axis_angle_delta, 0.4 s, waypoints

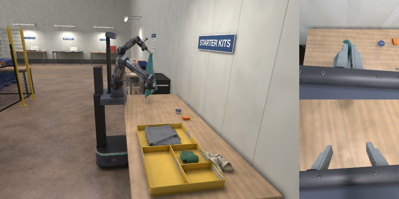R 412 -357 1075, 12 66 -74, 98 -18 0, 70. L 466 -8 1455, 74 -7 -67, -9 -100 0, 6. Base. Camera 85 -2273 1594, 16 94 -30, 99 -16 2

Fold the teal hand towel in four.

left position: 0.0 0.0 0.0; gripper: 0.7
base: 0.0 0.0 0.0
